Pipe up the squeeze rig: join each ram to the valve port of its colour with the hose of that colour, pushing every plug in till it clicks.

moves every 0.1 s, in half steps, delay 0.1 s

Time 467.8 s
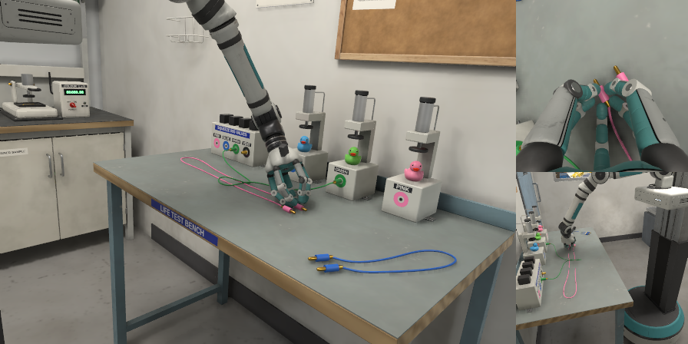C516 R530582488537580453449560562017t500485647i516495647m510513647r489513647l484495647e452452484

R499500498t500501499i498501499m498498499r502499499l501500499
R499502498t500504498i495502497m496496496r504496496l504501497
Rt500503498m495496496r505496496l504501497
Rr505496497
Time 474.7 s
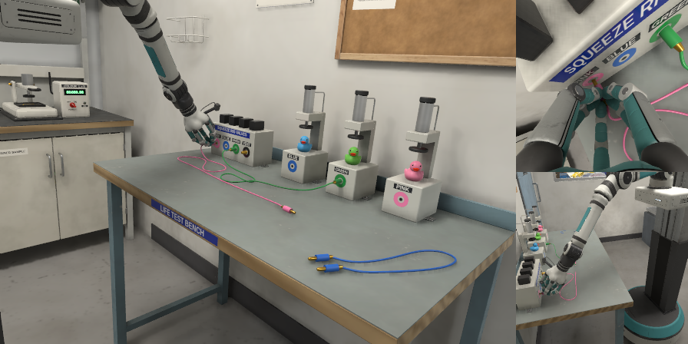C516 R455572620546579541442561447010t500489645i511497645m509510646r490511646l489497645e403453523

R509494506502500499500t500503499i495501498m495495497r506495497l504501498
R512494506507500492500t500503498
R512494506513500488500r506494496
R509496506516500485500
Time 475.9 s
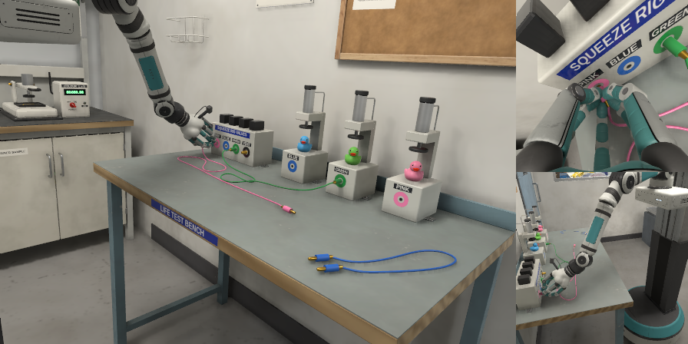C516 R456572621562554557461584463013t500489645i511497645m510512647r491514647l489497645e400460523

R518490514
R520486517
hold
hold
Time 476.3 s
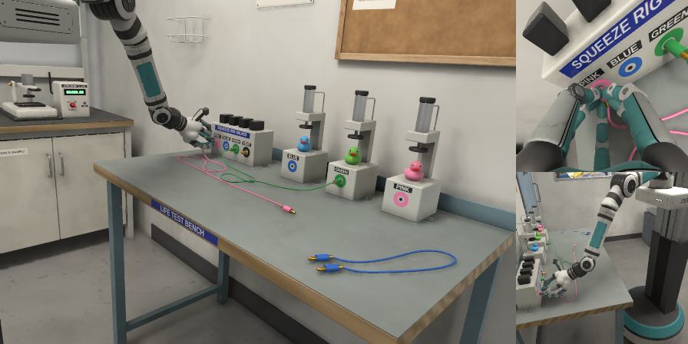C516 R456572621565548559465588467013t500489645i511497645m510513647r491514646l489497645e399462523

hold
R522486516
R523484518
R523484518
R521488515
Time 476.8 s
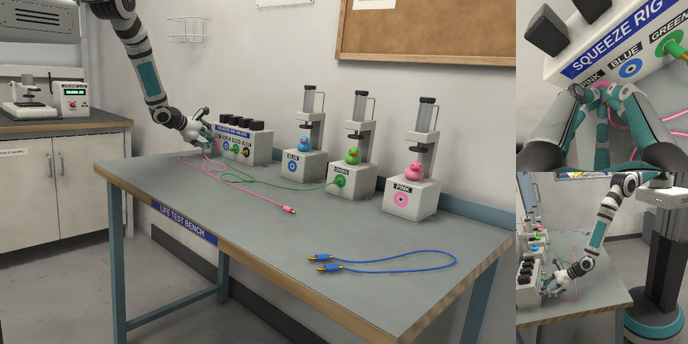C516 R456571622565548559465588467014t500489645i511497645m510513647r490514647l489497645e399462523

hold
hold
hold
R512494506
R506498501
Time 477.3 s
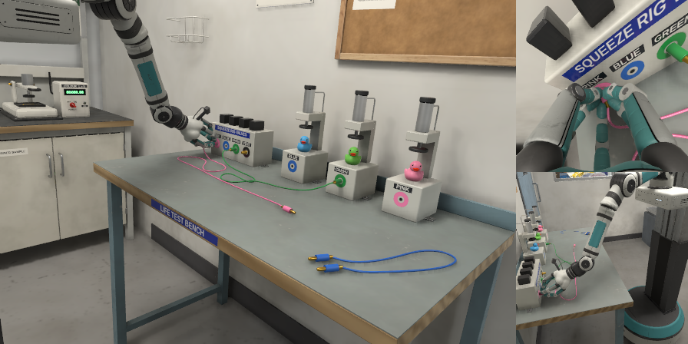C516 R456571621565547559466588467014t500489645i511497645m510513647r490514647l489497645e399462523

R502498499t500498500i502498500m498497498r503496498l498499500
R499494496t500492501i507497501m501503499r500502499l493497501
Rt500489501i510496502m504507500r498506500l490496501
R500494497t500490501r498506500
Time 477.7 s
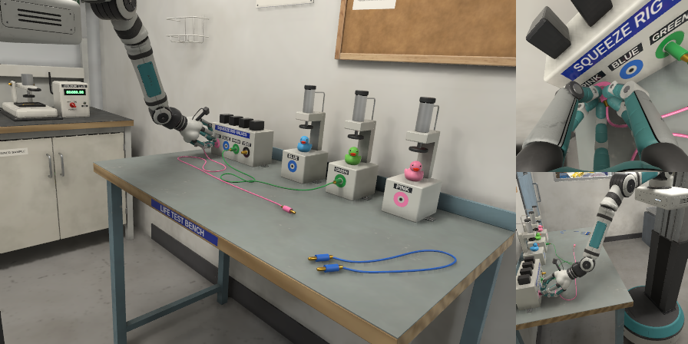C516 R456571621566546560466589469021t500482646i517495646m511514646r488515646l483495646e399461523

Rm503505501r498505500
Rt500498500
Rm500501500r499501500
Rr500499500
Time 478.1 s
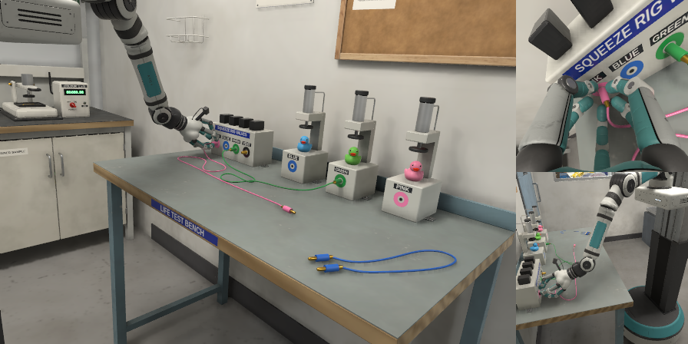C516 R456571621566546560467589469031t500477647i522493647m513519647r486520646l479493646e399461523

hold
R498498497
hold
R500498497
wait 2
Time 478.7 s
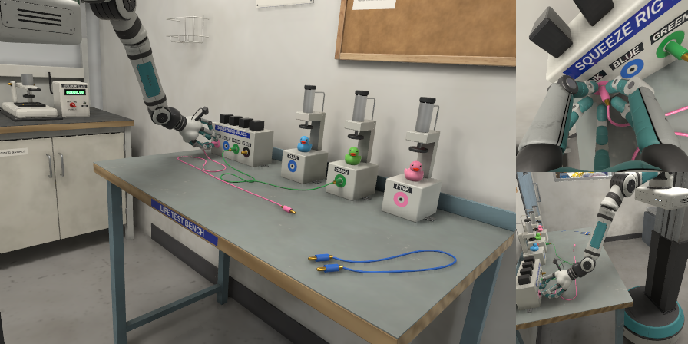C516 R456571621566546560467589469030t500477647i522493647m513519646r487519646l478493646e399462523

R493494490
R486490485
R480480480495500506500
R478468477488500514500
R472456469485500516500
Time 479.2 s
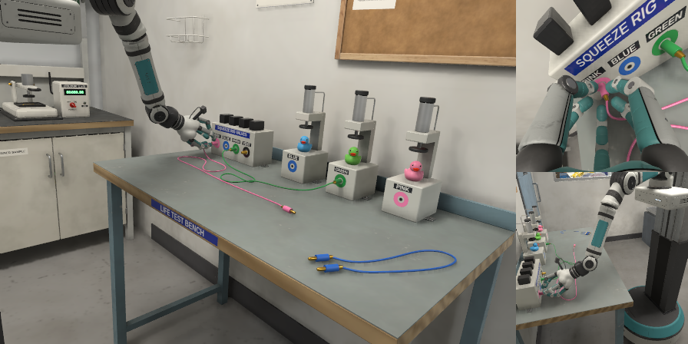C516 R453569618564549559464587466030t500477647i522493647m513519646r486519647l478493646e398452525

R465450463481500519500
R463448463481500521500
R464448465483502520500
R468456467483502518500
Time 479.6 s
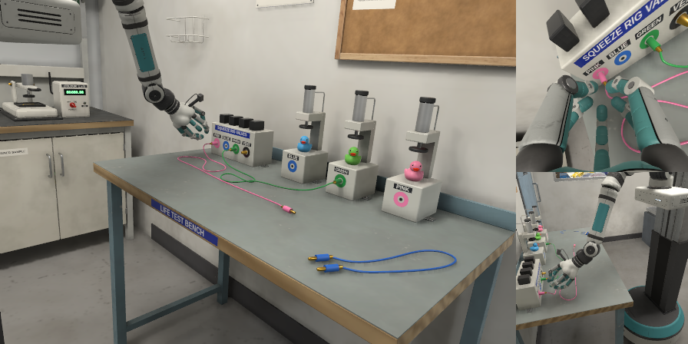C516 R445559611556565552452576456030t500477647i522493647m513519646r486519647l478493646e396431523

R475466473486500515500
R483476480490500510500
R490484487495500506500
R495490494
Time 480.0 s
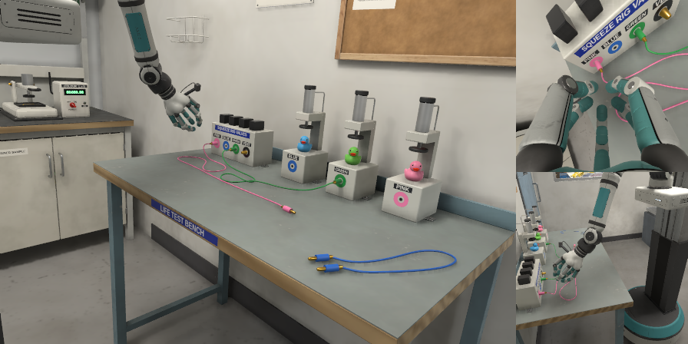C516 R440553606550574545446568450030t500477647i522493647m513519646r486519647l478493646e395422521

R499496496
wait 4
R502498496
hold
R502498496
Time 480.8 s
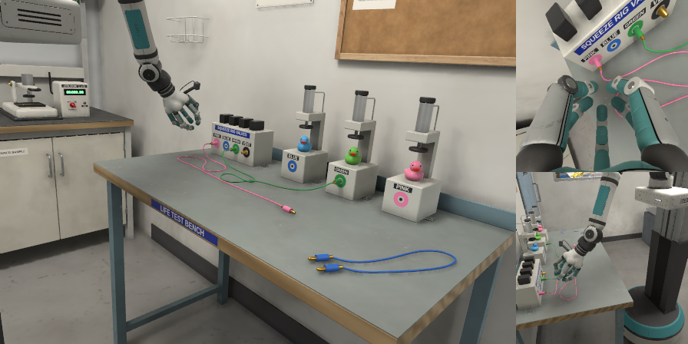C516 R440553606550574545445567450030t500477647i522493647m513519646r486519647l478493646e396422521

hold
hold
B500498500
B498490500
B496479500
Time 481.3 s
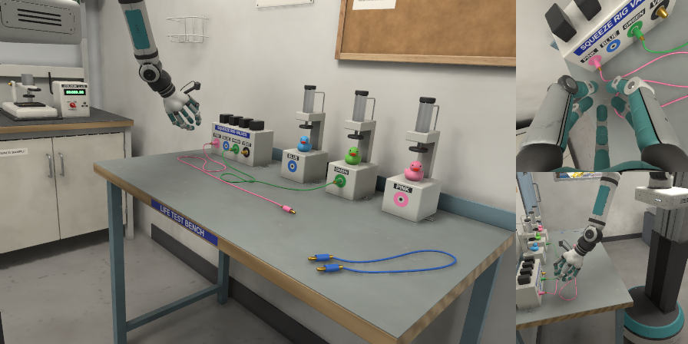C516 R440553605550574545445567450030t500477647i522493647m513519646r486519647l478493646e397422520

B495468500
B493459500
B491451500
B490444500
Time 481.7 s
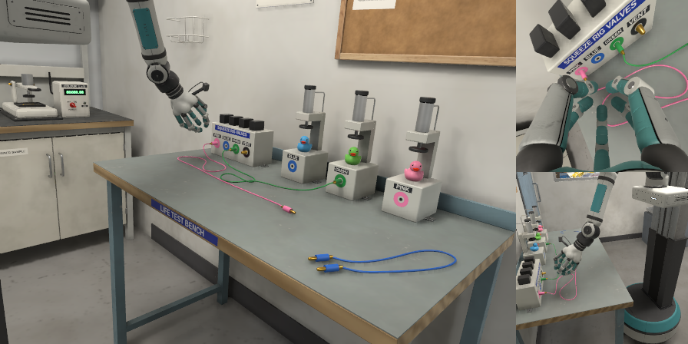C516 R455553590550574545445567450030t500477647i522493647m513519646r486519647l478493646e408422508

R499496498500500500500 B490438500
B489435500
R500498497 B489433500
B489434500
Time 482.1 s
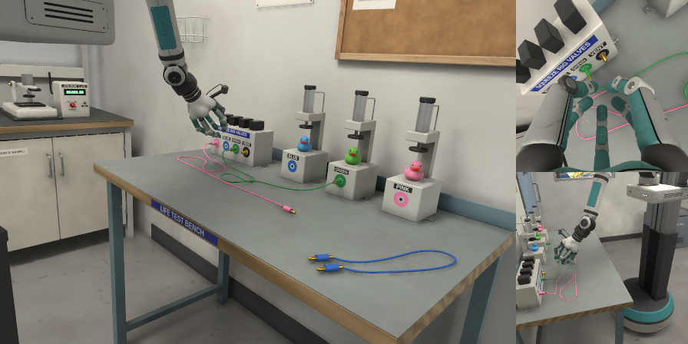C516 R472553572550574545445567450030t500477647i522493647m513519646r486519647l478493646e427422488

B489435500
B489439500
B490444500
B492452500
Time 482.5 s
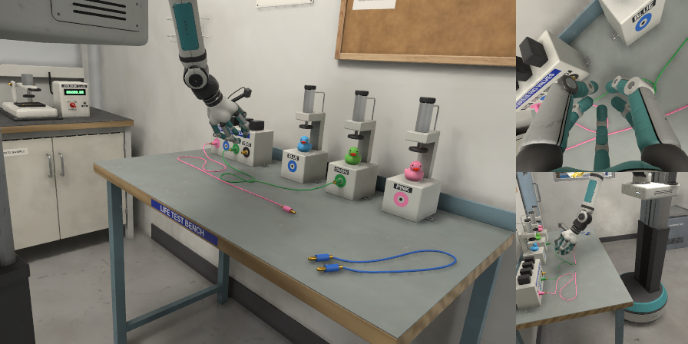C516 R490553553549574545445567450030t500477647i522493647m513519646r486519647l478493646e445422468

B494460500
B495470500
B496480500
B498491500
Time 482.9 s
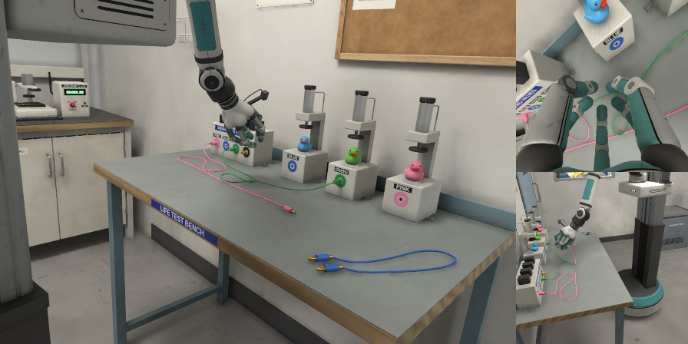C516 R500553542549574545445567450030t500477647i522493647m513519646r486519647l478493646e455422458

hold
hold
hold
hold
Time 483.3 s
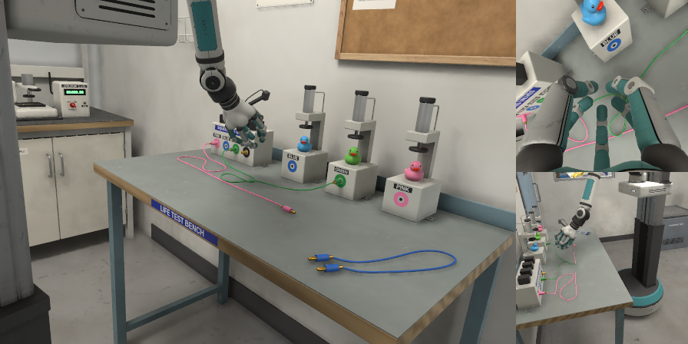C516 R499553543550574545445567450030t500477647i522493647m513519646r486519647l478493646e455422458

hold
R503498488500508500500
R505500479500516500500
R507502470498524501500
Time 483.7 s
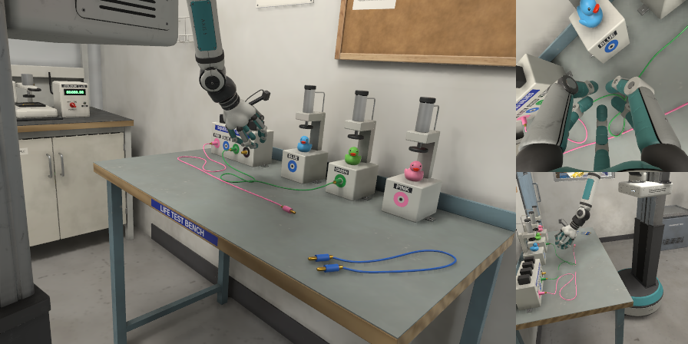C516 R500553540552574542442567453030t500477647i522493647m513519646r486519647l478493646e455422458

R510502460500532503500
R513504448500542503500
R515508439498550501500
R516512434498554501500
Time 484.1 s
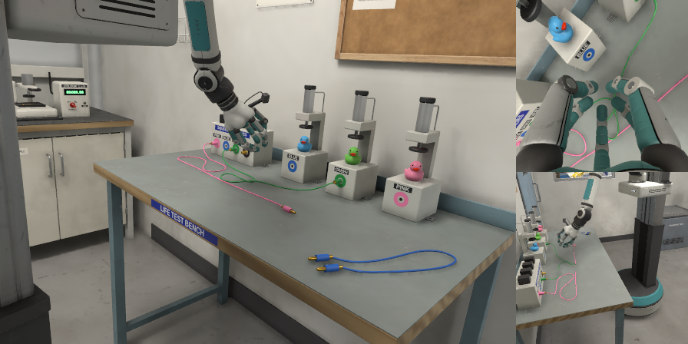C516 R503554530561576525430566472030t500477647i522493647m513519646r486519647l478493646e454423458

R518514430500558503500
R520516426498562504500
R522518422498566504500
R522522422500568503500
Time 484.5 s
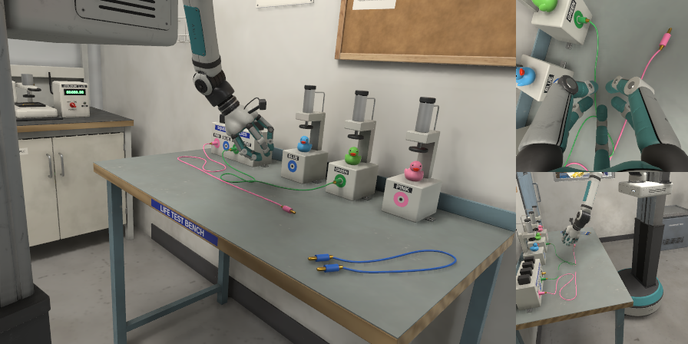C516 R507558514563577496423563505030t500477647i522493647m513519646r486519647l478493646e455426459

R524526422500568503500
R527530425501568504500
R526532431502568503500
R525534439502562503500
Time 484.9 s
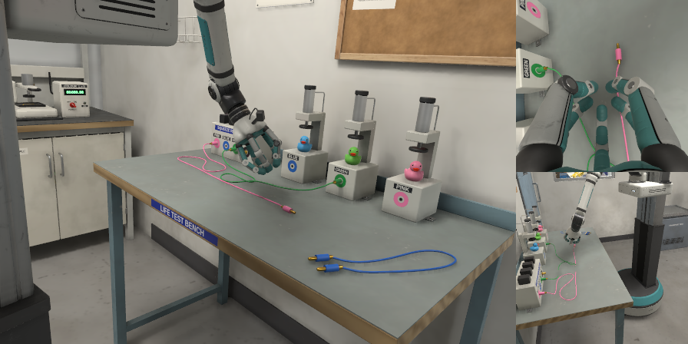C516 R513566496550579464436561547030t500477647i522493647m513519646r486519647l478493646e462434459

R523532451501552502500
R519526466501540502500
R515518479501528502500
R507508490500514500500
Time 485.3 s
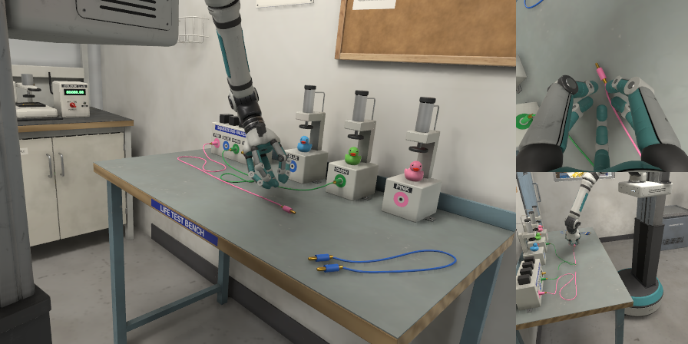C516 R516572490537580453450560563030t500477647i522493647m513519646r486519647l478493646e468443458

R501502494500504500500
hold
hold
hold
hold
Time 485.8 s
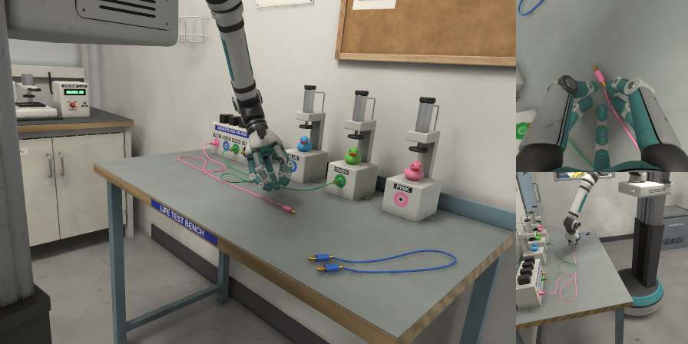C516 R516572490537580453451560563030t500477647i522493647m513519646r486519647l478493646e468444457

hold
R500498500
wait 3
R509510486
R517522472
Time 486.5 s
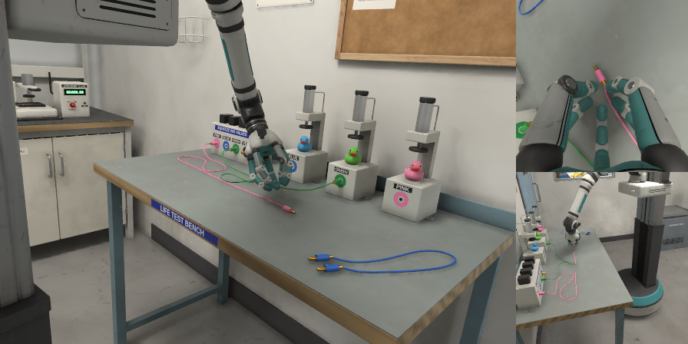C516 R516572490537580453451560563030t500477647i522493647m513519646r486519647l478493646e469444457

R524530465
R525530464
R520528470
R515522479
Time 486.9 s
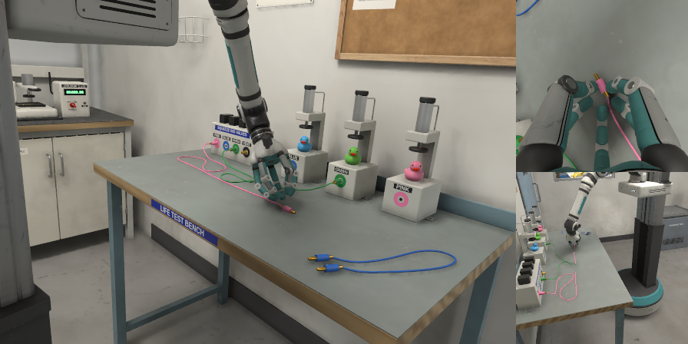C516 R521578483537580453451560563030t500477647i522493647m513519646r486519647l478493646e473448456

R508514487
R504508492t500502500i498501500m499499500r501499500l501500500
R502504496t500505500i494502500m497496500r503496500l505501500
R500502497t500508500i491503500m495493500r505493500l508502500
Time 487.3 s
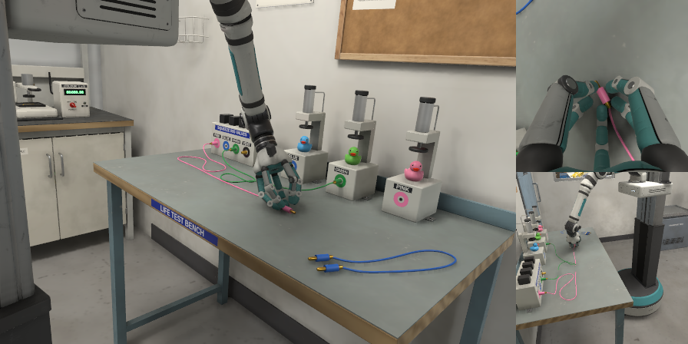C516 R522582481537580453450560563028t500478647i521493647m513518646r487518647l479493646e473450455

R499500498t500505500i494502499m494492500r506492500l509503500
R499502498t500505500i494502499m497496500r503496500l505502500
Rt500501500i498501499m499499499r502499499l501501499
R500500497t500503498i494502497m496496496r504496496l504501497
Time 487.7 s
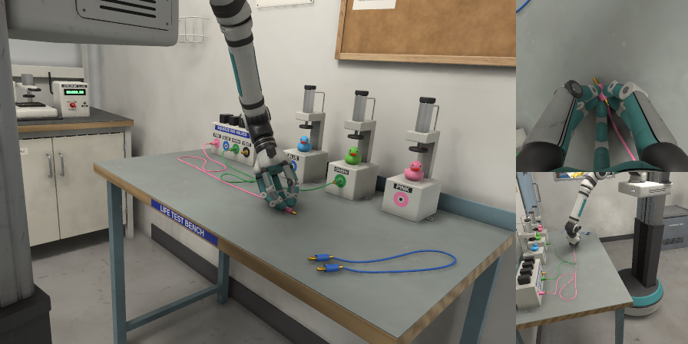C516 R522582481537580453451560563014t500485647i513496647m510512647r490512647l487496647e473450455

Rt500503498r505496496l504501497
Rt500504498i494502497m495495497r505495497l505502498
R500494497t500502499i497501499m496497498r504498498l502501499
R500486497t500501500
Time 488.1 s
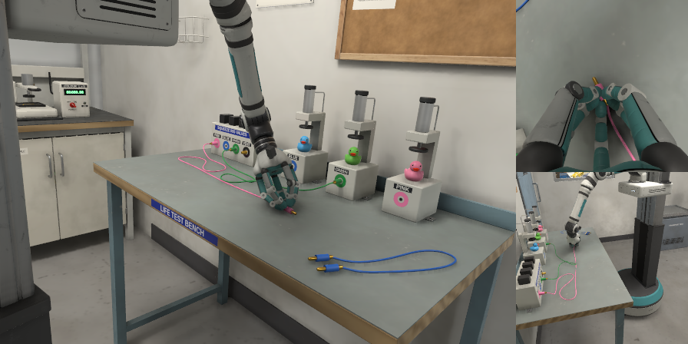C516 R522583481537580453451560563011t500488645i510497645m509510646r491510646l489496645e473450455

R500478497t500502499i496501498m495496497r505496497l503501498
R500472497
R500466497l503501499
R502464499
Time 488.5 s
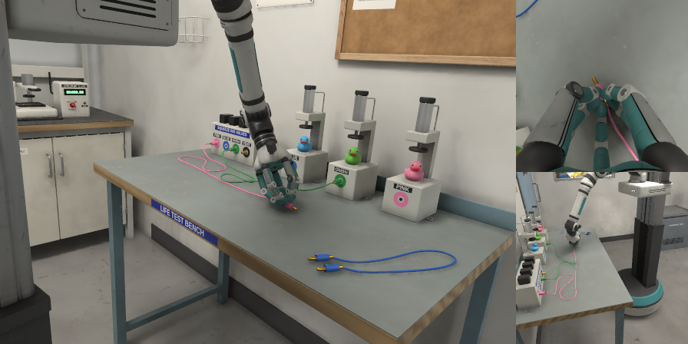C516 R522578481537580453450560563010t500488645i509497645m509510646r491510646l490496645e473445455

R500476497
hold
hold
hold
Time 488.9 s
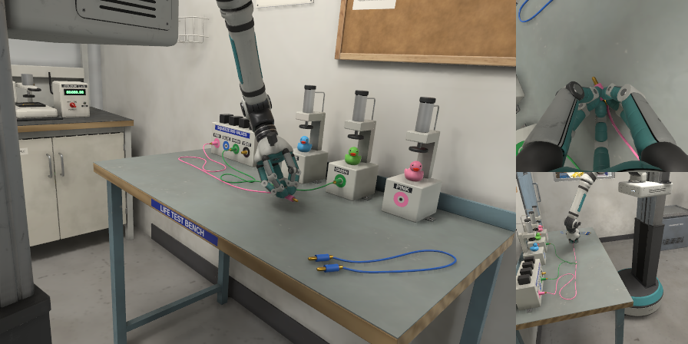C516 R522574481537580453451560563010t500488645i509497645m509510646r491510646l490496645e473442455

hold
R500496497500498500500
R503484498498488501500
R506472495495478504500
R520462490494468505500
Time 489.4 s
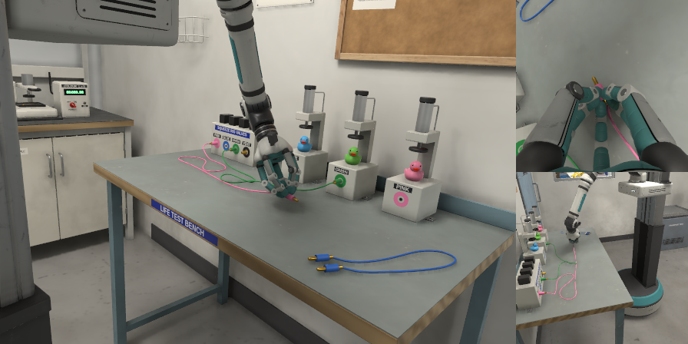C516 R523572481539580454447560559010t500488645i509497645m509510646r491510646l490496645e473439455

R536458485491460504500
R555462480489454506500
R567470476488448504500
R574478475488446504500
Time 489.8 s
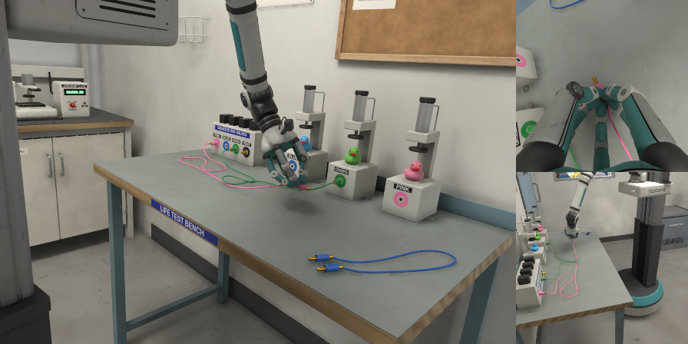C516 R532565478549578462429561536010t500488645i509497645m509510646r491510646l490496645e476429452

R578484474488446504500
R579492476487446502500
R579496476487448500500
R575500480487450500500
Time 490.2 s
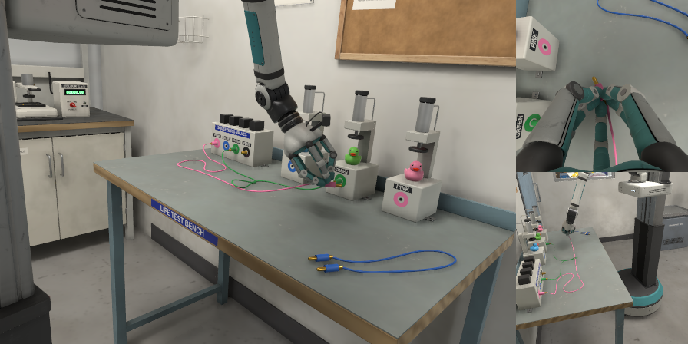C516 R549562474560577477421561499010t500488645i509497645m509510646r491510646l490496645e485425446

R571504482487452500500
R571508485489454498500
R568510487490456497500
R564512490490456497500
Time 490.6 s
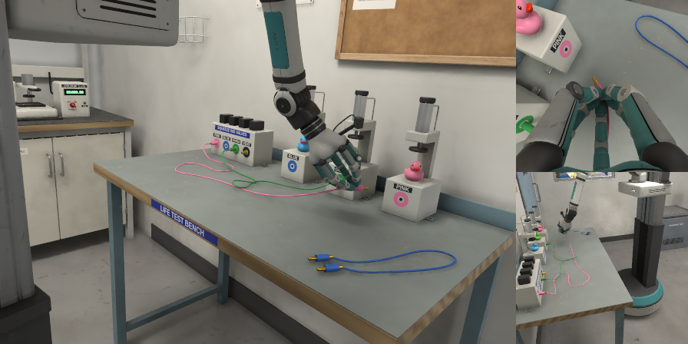C516 R566564471566575493429559463010t500488645i509497645m509510646r491510646l490496645e493427439

R562514494490458497500
R559518499490458497500
R553520501492460496500
R546520505494464495500
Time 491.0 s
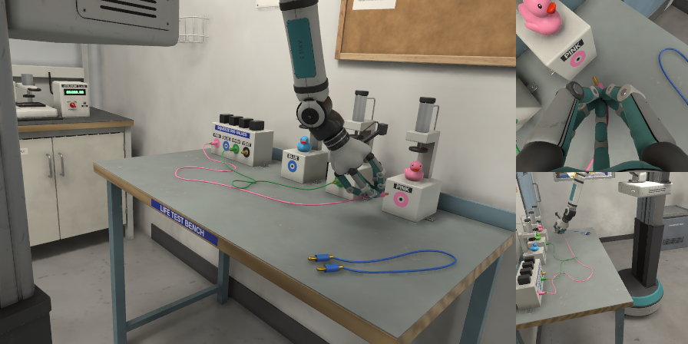C516 R578568471567574506443557441010t500488645i509497645m509510646r491510646l490496645e501432433

R537520510495468496500
R524518509496476498500
R515512506496484498500
R505506504499492498500
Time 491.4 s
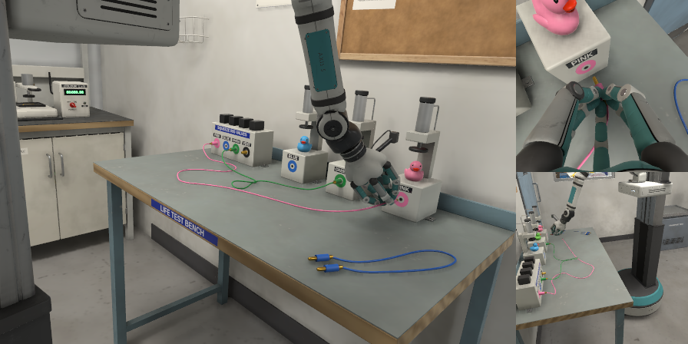C516 R585572473566573517458555428010t500488645i509497645m509510646r491510646l490496645e504438430

hold
hold
hold
hold
hold
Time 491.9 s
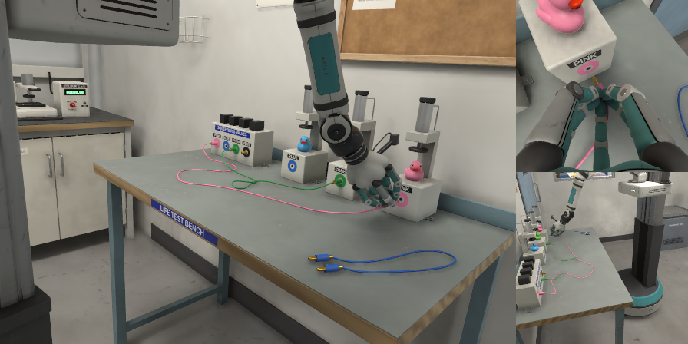C516 R585573473566573518460555427010t500488645i509497645m509510646r491510646l490496645e505438430

R500496500
hold
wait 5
R504498502502496499500
R508498507
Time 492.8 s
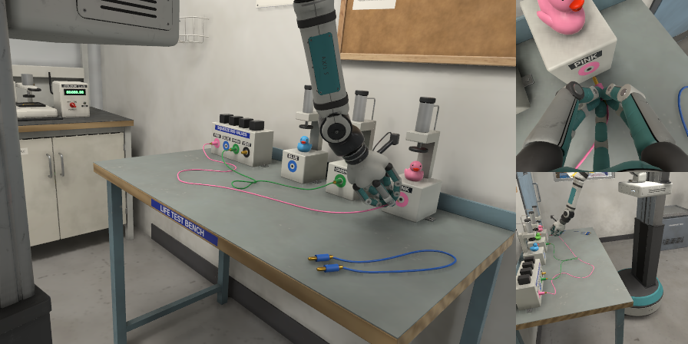C516 R586572474566572519460556427010t500488645i509497645m509510646r491510646l490496645e505438430

R510498507502498499500
R508498507502498499500
R508498507
R508498507
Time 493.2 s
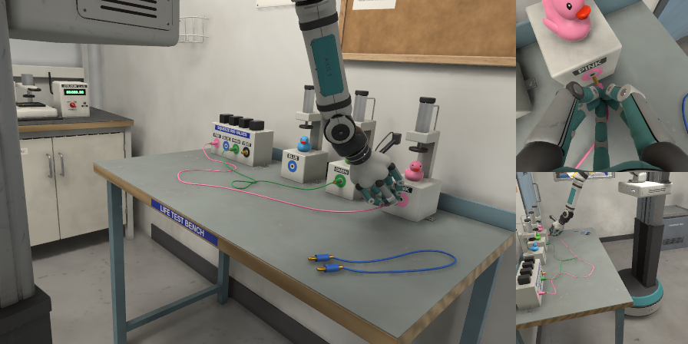C516 R588572476566572521462557427010t500488645i509497645m509510646r491510646l490496645e505440430

R506498505
R506498505
hold
R501496502
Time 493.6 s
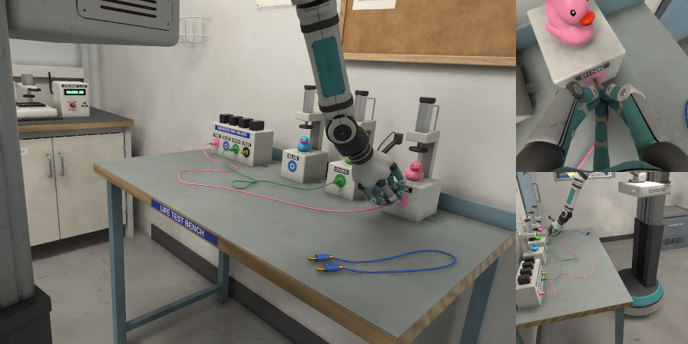C516 R589572477566572521462556427010t500488645i509497645m509510646r491510646l490496645e505441430

hold
hold
hold
R505496504t500503499i495502498m495495497r506495497l504502498
R510494507500500497500
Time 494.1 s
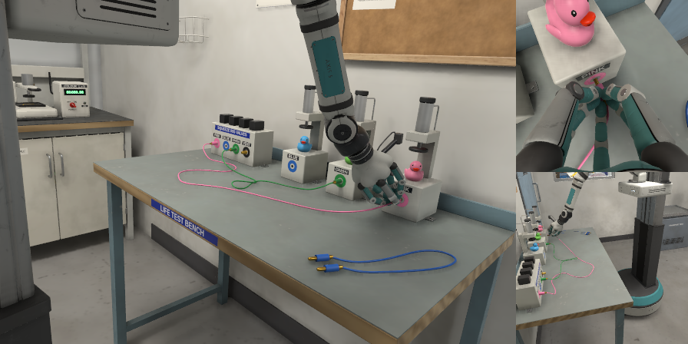C516 R589572477566572521462556427010t500488645i509497645m509510646r491510646l490496645e505441430

R513494508507496490500i495501497
R513494508515490484500t500503498m495494496
R508498504522486479500i495501497m494494496l504501498
R509494506525484474500t500501500i498500500m496496498r504496498l501500500
